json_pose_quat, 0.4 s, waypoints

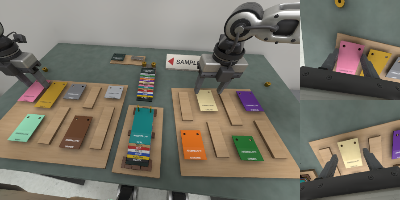R 434 -155 52, 0 0 -100, 8 -100 0, 66. L 420 472 26, 0 0 -100, 1 -100 0, 57. Base. Head 6 52. Camera 115 8 374, 62 7 -78, 11 -99 0
{"right": {"position": [0.434, -0.155, 0.052], "rotation": [0.000, -0.999, -0.042, -0.002], "gripper": 0.066}, "left": {"position": [0.420, 0.472, 0.026], "rotation": [0.000, 1.000, 0.006, 0.000], "gripper": 0.057}, "base": [0.000, 0.000, 0.000], "head": [0.108, 0.901]}

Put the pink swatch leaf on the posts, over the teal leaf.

{"left": {"position": [0.420, 0.468, 0.051], "gripper": 0.052}}
